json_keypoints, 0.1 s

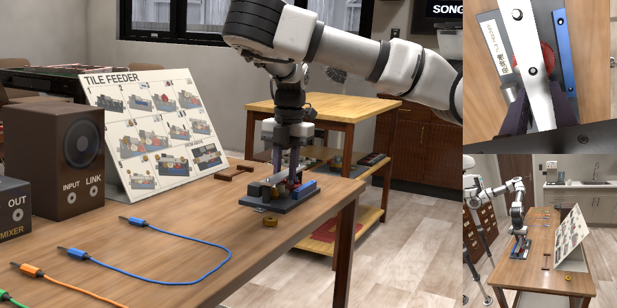R 595 -220 60, 0 0 -100, -99 14 0, 27. Base. Camera 275 961 373, 35 -91 -22, -93 -37 5
{"arm": {"points": [595.5, -220.2, 180.4, 618.8, -222.9, 60.3, 572.0, -216.3, 60.4]}, "base": [0.0, 0.0, 0.000]}

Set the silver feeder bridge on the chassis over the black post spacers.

{"arm": {"points": [595.5, -220.1, 176.4, 605.4, -221.0, 56.4, 585.3, -218.2, 56.4]}}
